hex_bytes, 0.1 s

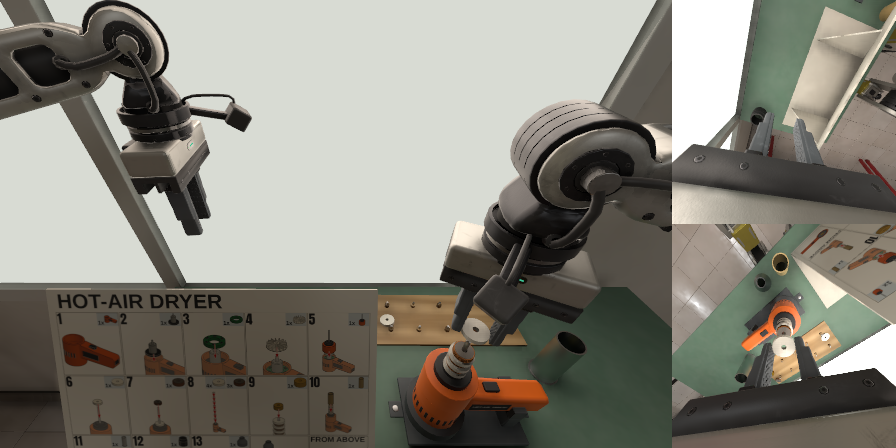R 164 284 178, 1 100 0, -89 1 45, 30. L -198 227 311, 0 100 0, 8 0 -100, 28. Base. Head 9 37. Camera 1358, 0 61 80, 100 0 0

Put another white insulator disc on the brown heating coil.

8017FF81F800800800D0F800800800800800800BDE800800800800800
